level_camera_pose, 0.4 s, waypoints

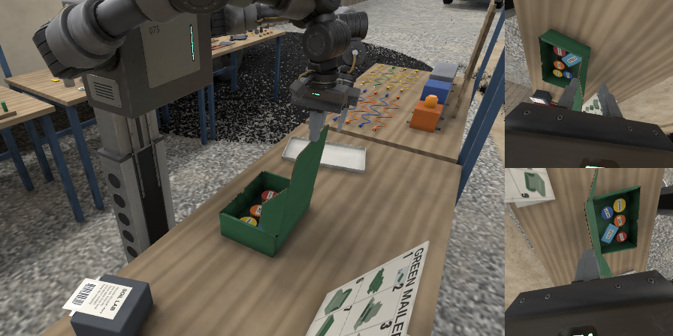R 150 344 679, 1 100 2, -87 0 49, 0. L 242 423 895, -21 91 -37, 93 7 -35, 40. Base. Camera 1483, 1 54 84, 100 -2 0
R537586420501600502413500549000 L561606474479591463593507465040 B500500500

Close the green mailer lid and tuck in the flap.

R535590421501600502413500549000
